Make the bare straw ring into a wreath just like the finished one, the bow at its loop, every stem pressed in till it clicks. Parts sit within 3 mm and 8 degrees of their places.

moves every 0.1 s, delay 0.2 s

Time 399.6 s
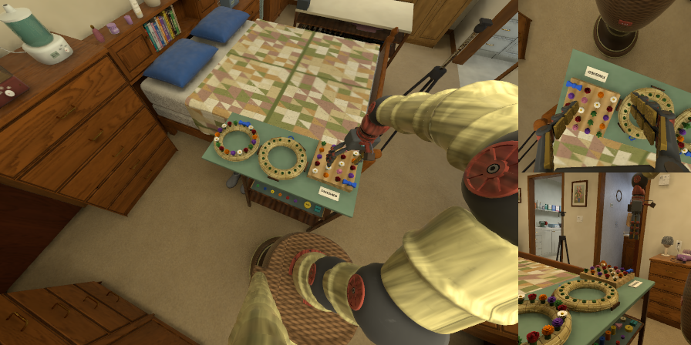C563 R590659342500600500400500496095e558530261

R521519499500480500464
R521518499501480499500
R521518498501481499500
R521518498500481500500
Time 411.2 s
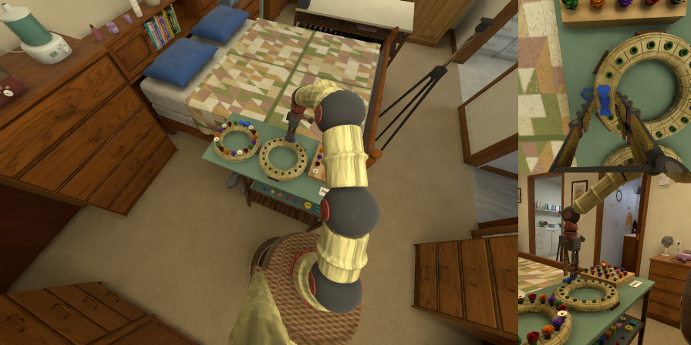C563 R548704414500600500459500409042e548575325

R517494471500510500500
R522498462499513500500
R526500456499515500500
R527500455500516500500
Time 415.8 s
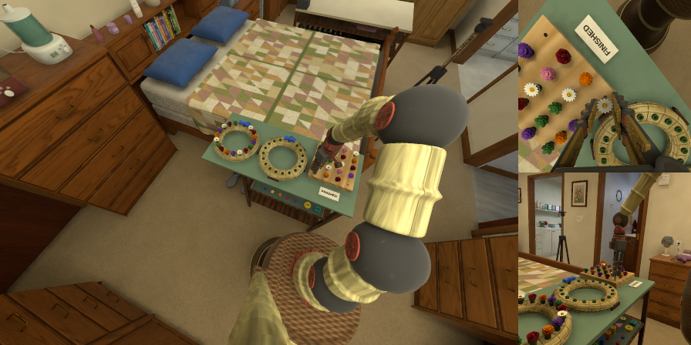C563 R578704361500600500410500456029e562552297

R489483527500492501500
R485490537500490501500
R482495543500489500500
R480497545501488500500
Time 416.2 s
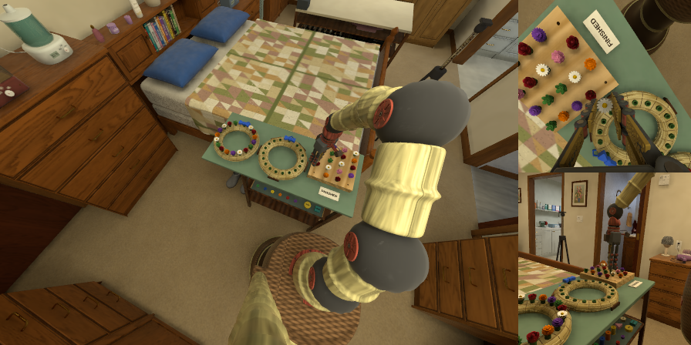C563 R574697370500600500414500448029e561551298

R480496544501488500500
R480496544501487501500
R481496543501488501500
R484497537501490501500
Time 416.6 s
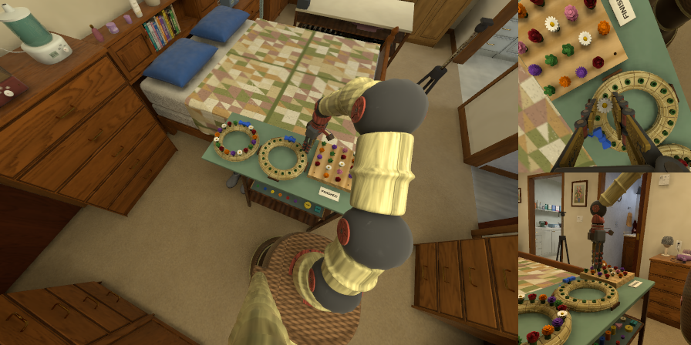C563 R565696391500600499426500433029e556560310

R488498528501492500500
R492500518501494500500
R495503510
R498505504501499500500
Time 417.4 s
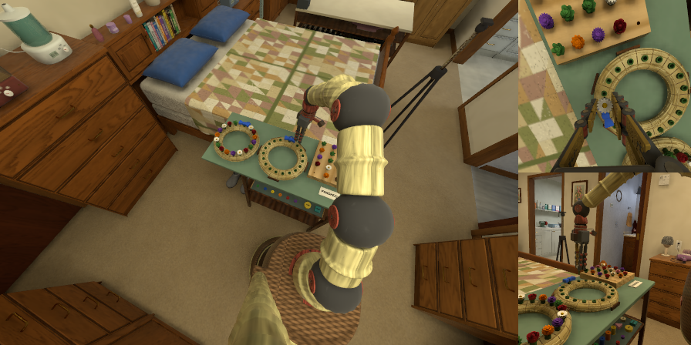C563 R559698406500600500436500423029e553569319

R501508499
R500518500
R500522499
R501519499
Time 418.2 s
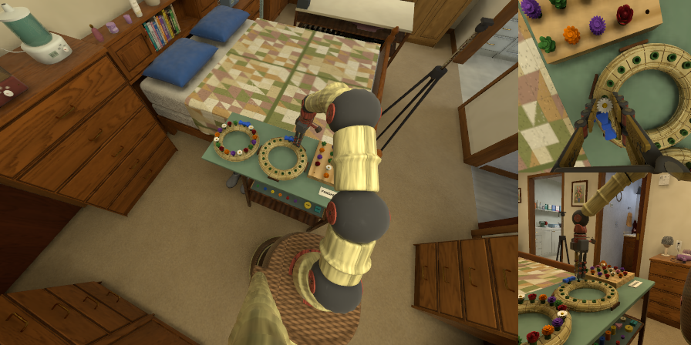C563 R559710406500600500436500423029e553575323

R500506499
hold
hold
R500502499
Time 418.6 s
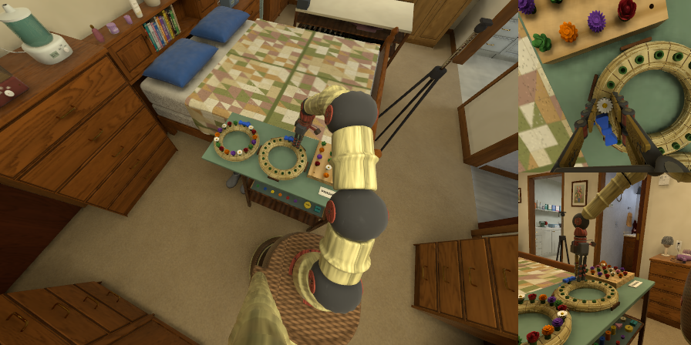C563 R559712407500600500436500423029e553577325

R500499498500500501513
R500498498
hold
hold
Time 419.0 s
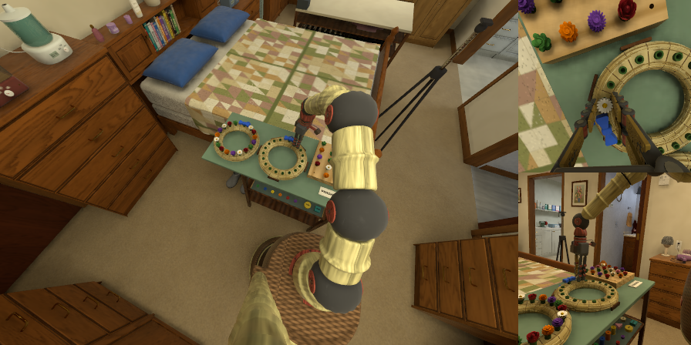C563 R559712406500600500436500423029e553577324

R500498498500500500500
hold
R501497499
R501493499
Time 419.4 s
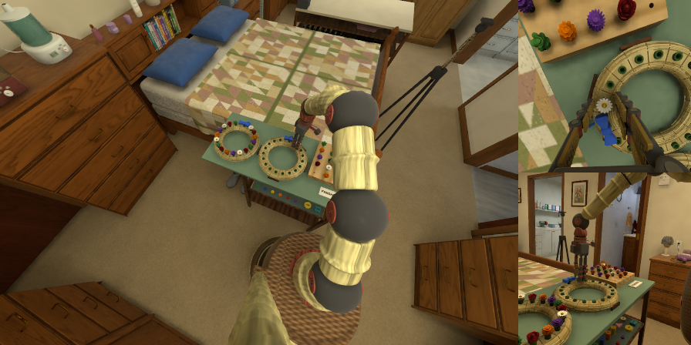C563 R559712406500600500436500423042e553576324

R501488499
R501480499
R501476498
R504477495500501500500
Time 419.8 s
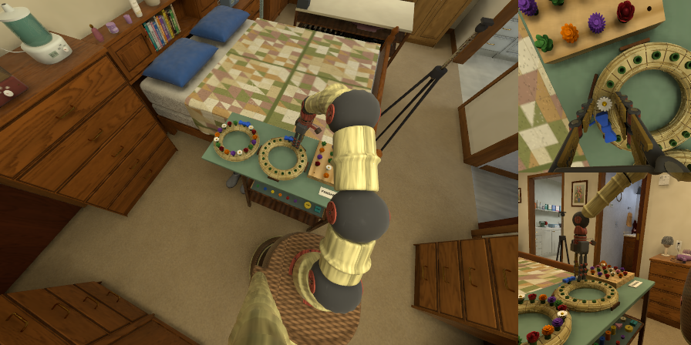C563 R559708406500600500436500423042e553574322

R507482489500503500500
R514488481500507500500
R521494472500510500500
R527499464500512500500
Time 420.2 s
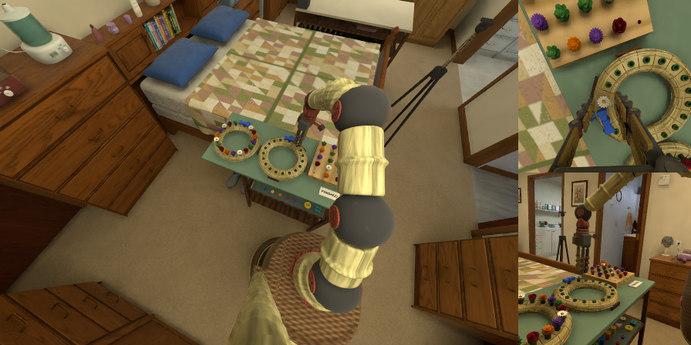C563 R562701402500600500432500427042e555568317

R531501459500514500500
R533501456499515500500
R532501456499515500500
R527500463499513500500
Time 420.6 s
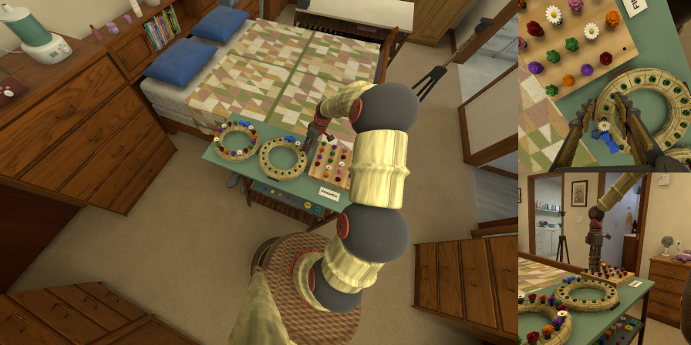C563 R574702386500600501419500441042e561561309

R521500470499511500500
R514502480500507499500
R509505487500504499500
R504506494
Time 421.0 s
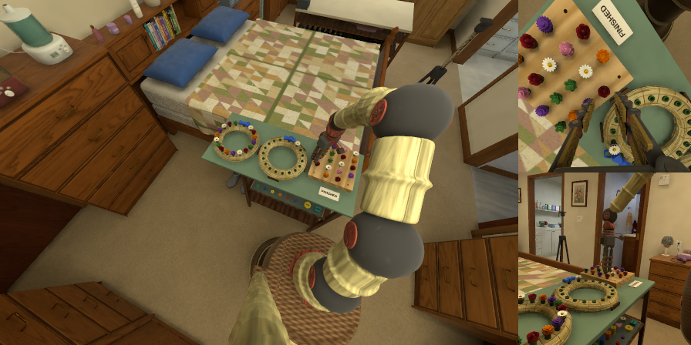C563 R582702374499600501411500454042e564557304

R502506498
R501504499
hold
hold
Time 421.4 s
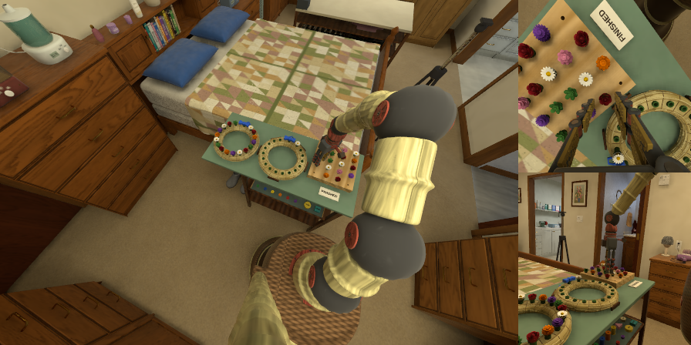C563 R584706372500600500410500456042e566558304

hold
R500508499
R500517499
R500520499
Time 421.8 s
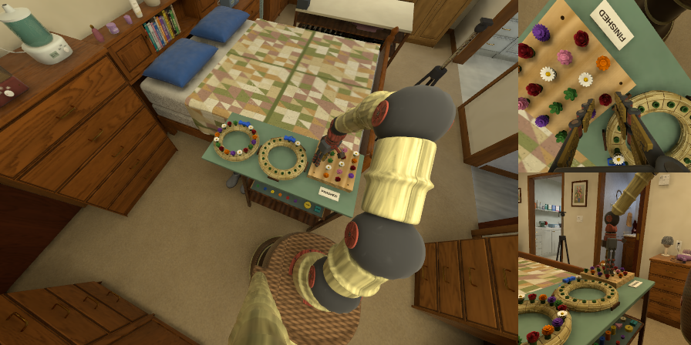C563 R584707373500600500410500456042e566559305

R500515500
R500508498
Re502503509
hold
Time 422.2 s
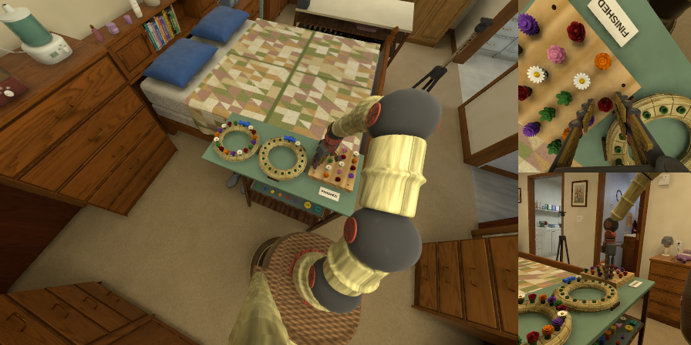C563 R583714372500600500410500456042e567563308

R501499499500500500483
R501499499
hold
hold
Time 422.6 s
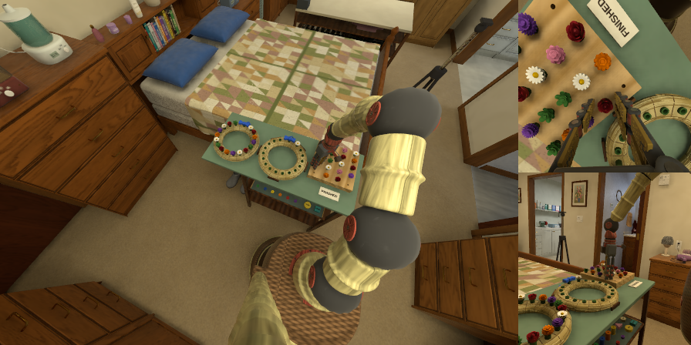C563 R583714372500600500410500456042e567563309

hold
hold
hold
hold
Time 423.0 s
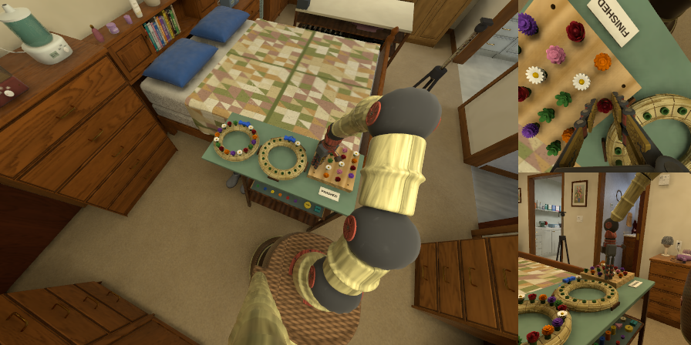C563 R583714372500600500410500456029e567563308

R500498499500500500494
R500494499
R501488499
R501480499
R500474499
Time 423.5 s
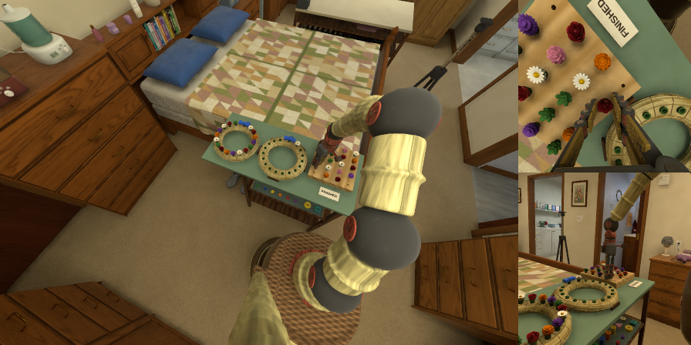C563 R583712372500600500410500456029e566561307

R497471503
R493472508
R486476518500499501500
R479482526500497501500
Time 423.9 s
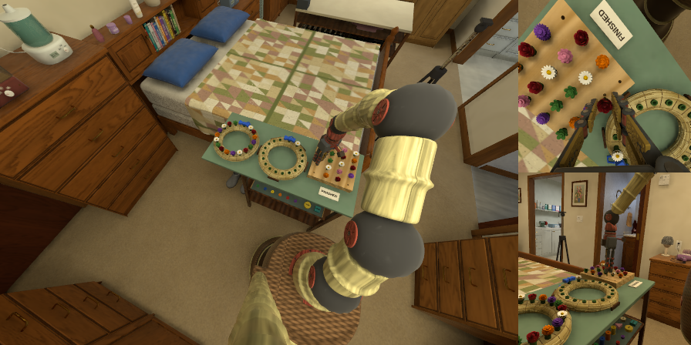C563 R582701374500600500410501456029e564556303

R472489535500496500500
R468493540500496500500
R470495535
R477496527501498501500
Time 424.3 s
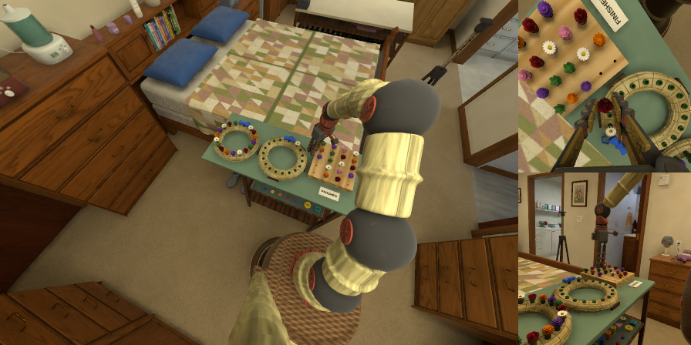C563 R571696388500600499412500452029e559559309

R486499517501498501500
R492502510
R497505504
R499506500
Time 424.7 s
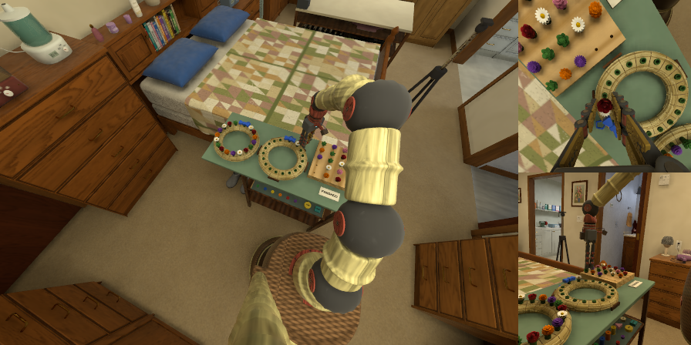C563 R564697397500600499413500450029e556563314

R500504498
hold
R501498499
hold
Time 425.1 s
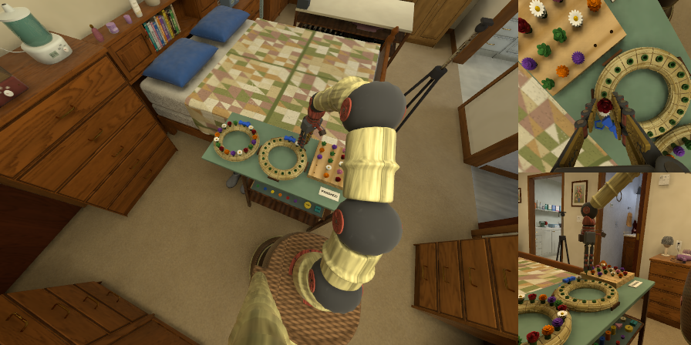C563 R563699397500600500413500450029e555564315

R501500499
R501507499
R500515499
R500519499
R500518499
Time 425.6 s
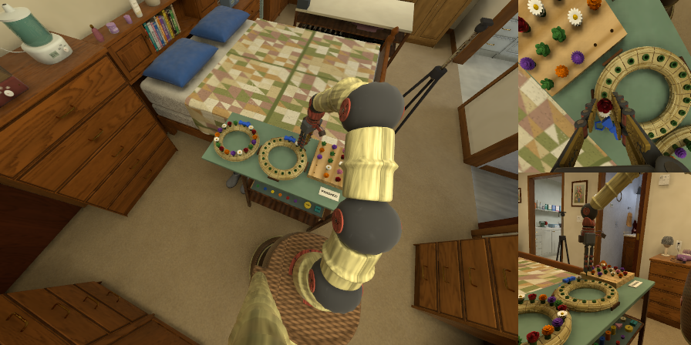C563 R563702398500600500413499450029e556566316

R501517498
R501515498
R501514498
R500511499
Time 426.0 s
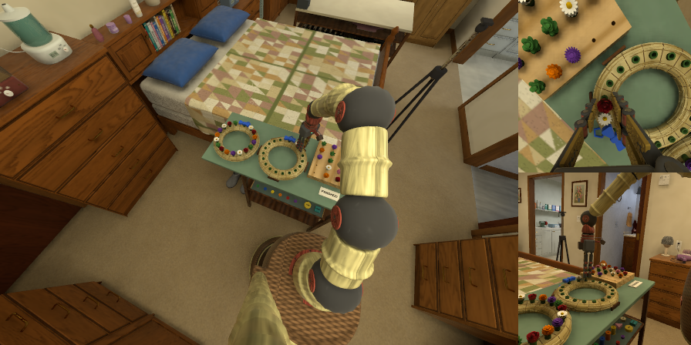C563 R563710397500600500413499450029e556570319

R500506499
hold
R500502498500500500500
hold
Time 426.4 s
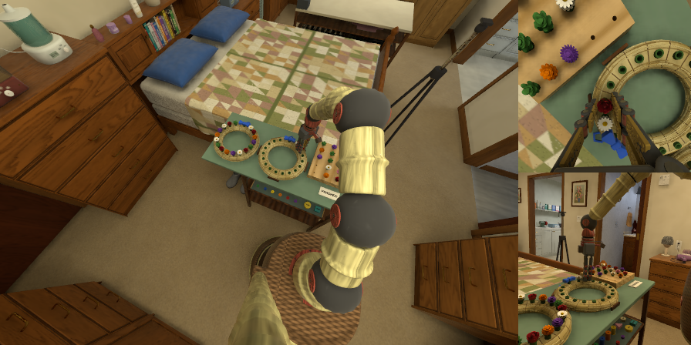C563 R563713398500600500413500450029e556572321

hold
R501500498
R501499498500500500513
R500498498
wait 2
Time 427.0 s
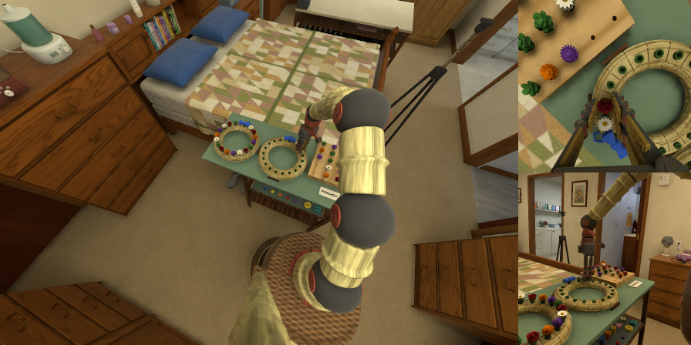C563 R563713398500600500413500450029e556572320

hold
R501498499
hold
R501498499
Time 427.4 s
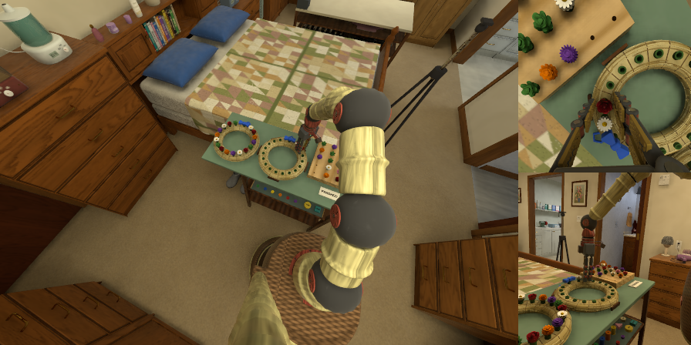C563 R563713397500600500413500450042e556572320

R500497499
R500493499
R501488499
R501481499
R501476498
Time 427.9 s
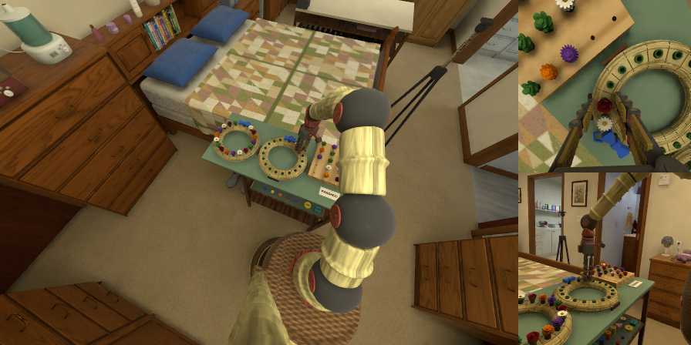C563 R563712397500600500413500450042e556571319

R504477499500501500500
R509481499500503500500
R517489498500507500500
R525495497500510500500
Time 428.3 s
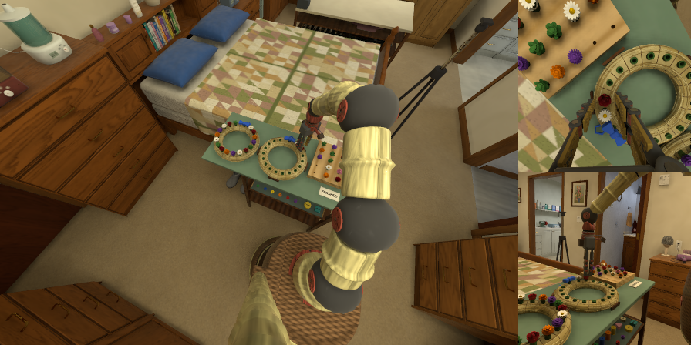C563 R564703398500600500413500451042e556566316

R533499497500512500500
R538500497500514500500
R540501497500516500500
R539501496500515500500
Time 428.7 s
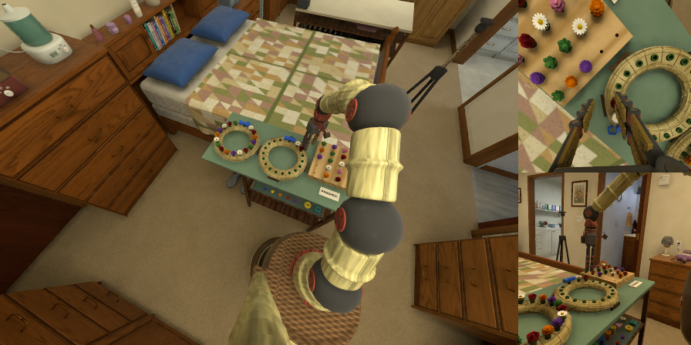C563 R573702397500600500407500462042e561566315

R533500497500513500500
R526500498500510500500
R517501498500507499500
R511504498500504499500
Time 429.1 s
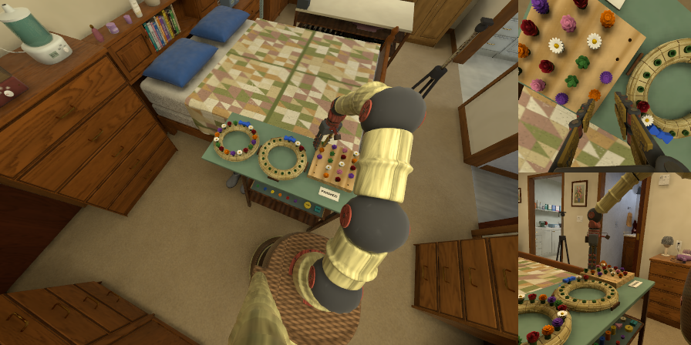C563 R590703396499600500401499485042e569568316

R505506498
R502507499
R500504499
hold
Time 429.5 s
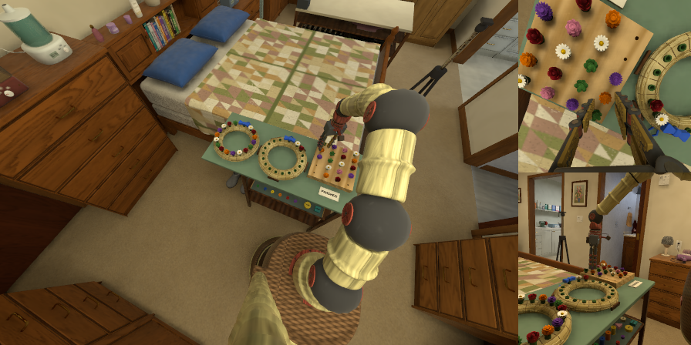C563 R594705395500600500401500490042e571570317

hold
hold
R500507499
R500516499
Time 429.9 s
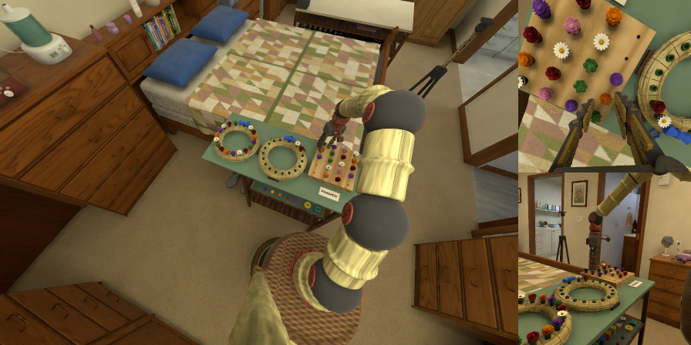C563 R594706396500600500401500489042e571570317

R500520498500501500500
R500516499
R500508499
hold
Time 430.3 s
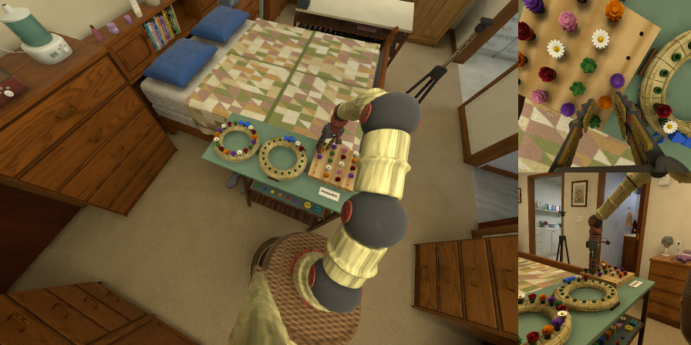C563 R594713395500600500400500490042e572575319

hold
R501498498500500500483
hold
hold
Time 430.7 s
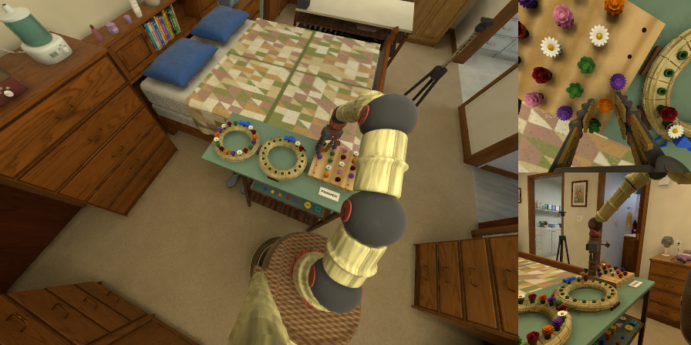C563 R594715396500600500400500490042e572575319

hold
hold
hold
hold
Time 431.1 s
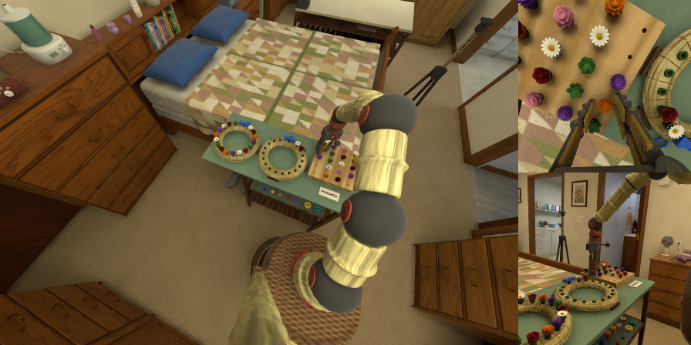C563 R594715395500600500400500490033e572575320

hold
R500497499
R500493499501500500494
R500488499
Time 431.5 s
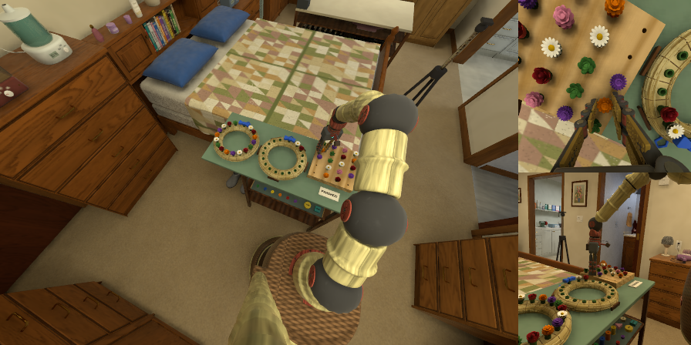C563 R594715395500600500400500490029e572575319

R501480499
R500474499
R496471498499499501500
R490472496
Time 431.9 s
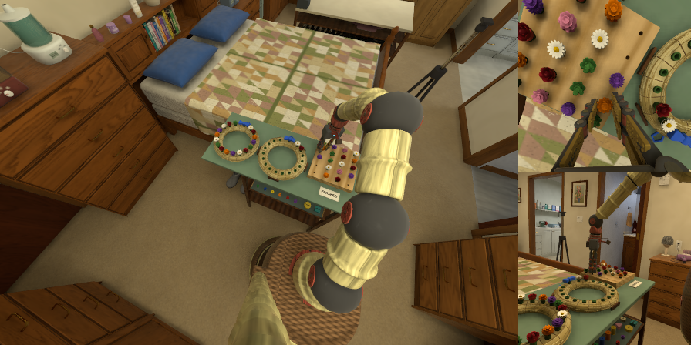C563 R594707396500600501400500490029e571571317

R480475493500498500500
R469480490500498500500
R459487487500497500500
R454492487500497500500
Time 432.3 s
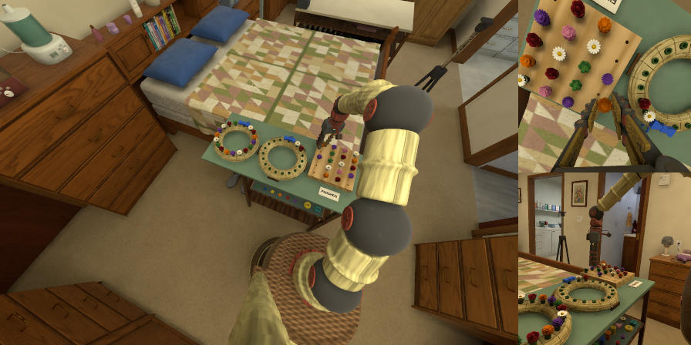C563 R585698393500600501401500488029e566563312

R458496488499497500500
R467496490499497501500
R479500492
R489502495500499501500
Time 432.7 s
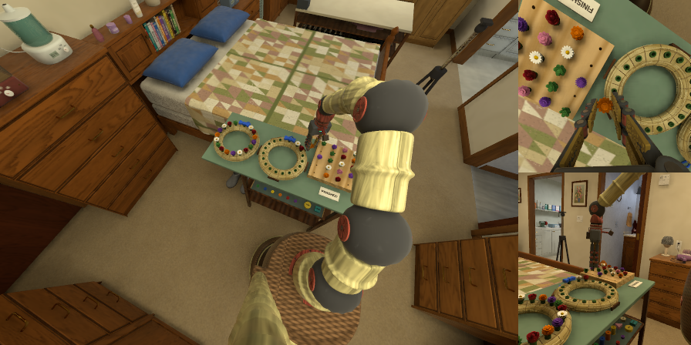C563 R568696389501600500401501483029e558559309

R495505497
R498506498
R500504499
hold
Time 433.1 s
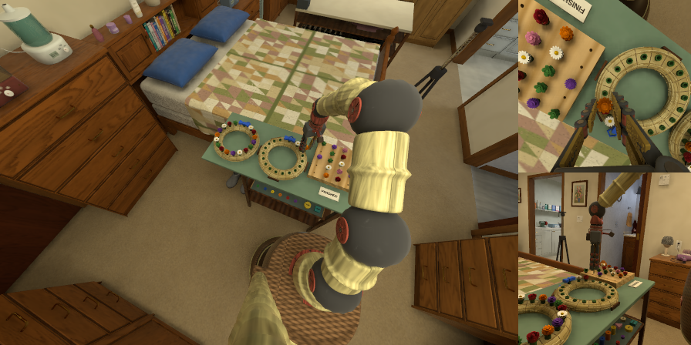C563 R565698388500600500402500482029e556559309

R501498499501500500500
R501498498
hold
R501500499
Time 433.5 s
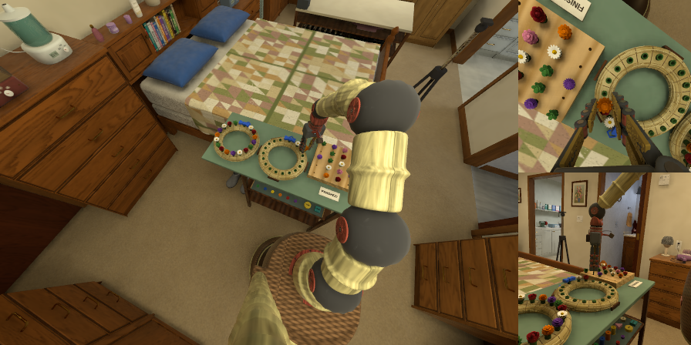C563 R565699388500600500402500482029e556559309

R501507499
R501515498
R501519498
R500518498
